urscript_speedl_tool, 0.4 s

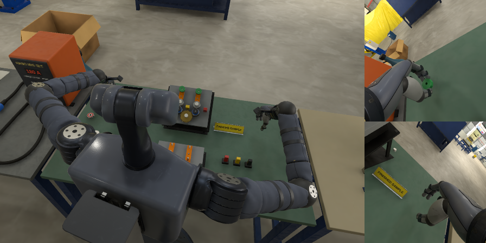R 415 805 731, 0 100 0, 1 0 100, 48, tips 15 15 124, 24 78 126, 6 78 125, -10 40 65, -21 39 59. L -377 888 1019, 0 100 1, 4 1 -100, 23, tips 15 -25 124, 24 -63 126, 6 -64 125, -10 -40 59, -21 -40 54. Base. Camera 938, 3 74 67, 100 -4 0

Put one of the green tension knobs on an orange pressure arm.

speedl(in_tool([0.000, 0.000, 0.000, 0.00, 0.00, 0.00]), a=5) # right
rq_move(127) # right
set_thumb([0.000, 0.000, 0.000]) # right
set_index([0.000, 0.000, 0.000]) # right
set_middle([0.000, 0.000, 0.000]) # right
set_ring([0.000, 0.000, 0.000]) # right
set_little([0.000, 0.000, 0.000]) # right
speedl(in_tool([0.165, 0.156, -0.064, -0.02, -0.01, 0.35]), a=5) # left
rq_move(233) # left
set_thumb([0.000, -0.007, -0.002]) # left
set_index([-0.002, 0.007, -0.003]) # left
set_middle([0.000, 0.003, 0.000]) # left
set_ring([-0.001, -0.002, -0.004]) # left
set_little([-0.001, -0.002, -0.006]) # left
set_base([0.000, 0.000, 0.000])
